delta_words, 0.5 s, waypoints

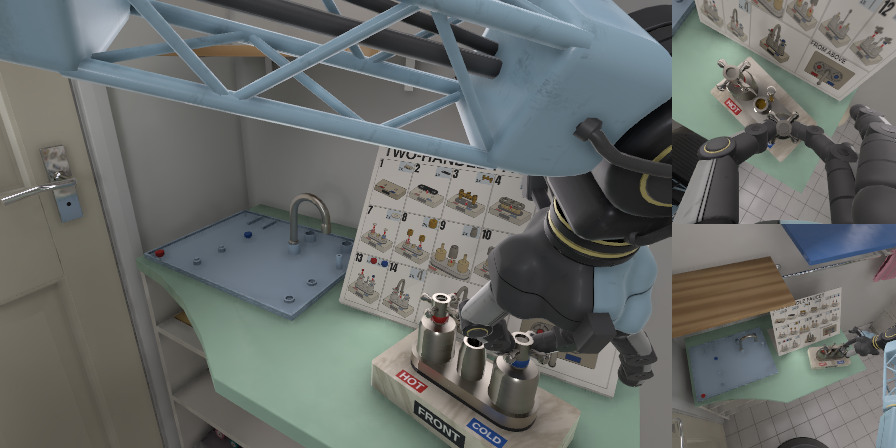R 192 283 341, 8 89 44, 99 -5 -10, 14, tips 0 -21 175, 30 95 176, 0 17 177, -30 95 176. Camera 1250, 0 40 92, 100 1 0

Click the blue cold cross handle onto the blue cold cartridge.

R down 11 tipaway 0 close 14t500527488i500500500m500458476r500500500
